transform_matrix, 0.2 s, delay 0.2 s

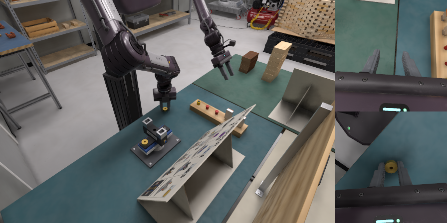R 228 -45 816, 0 0 -100, 78 62 0, 25. L 454 239 936, 63 -14 -77, -20 -98 1, 46. Base. Camera 620 -633 1455, -39 61 -68, 85 53 -2
right matrix: -0.620 0.784 -0.001 0.228 0.784 0.620 0.002 -0.045 0.002 0.000 -1.000 0.816; gripper: 0.025
left matrix: 0.751 -0.205 0.628 0.454 -0.153 -0.979 -0.136 0.239 0.643 0.006 -0.766 0.936; gripper: 0.046
base: 0.000 0.000 0.000

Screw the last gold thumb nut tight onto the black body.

right matrix: -0.553 0.833 -0.002 0.233 0.833 0.553 0.001 -0.053 0.002 -0.001 -1.000 0.855; gripper: 0.000
